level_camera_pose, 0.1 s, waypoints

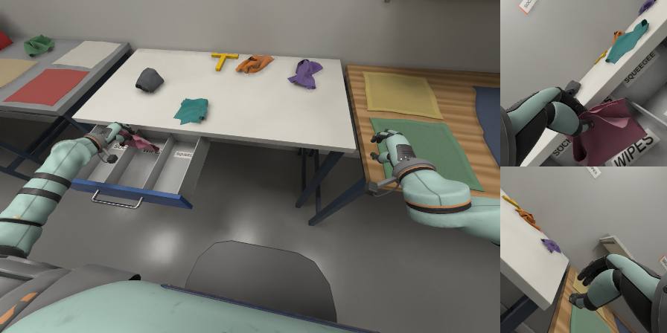R 329 377 271, 10 82 57, 13 -58 81, 25, tips 12 21 104, 18 58 105, 3 58 105. L -477 490 429, 8 89 44, -15 45 -88, 1, tips 13 -34 104, 16 -47 105, 4 -48 105. Base. Head 10 50. Camera 1306, -3 87 50, 100 3 0
R582594318510582557513442581025t500500500i500500500m500500500 L381623357508589544485545412001t500500500i500500500m500500500 B500500500 E500500

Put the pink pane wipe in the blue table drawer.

Ri500499500m500498500 L380632357508590543485544412000t502484494i500512495m500505498 E503499
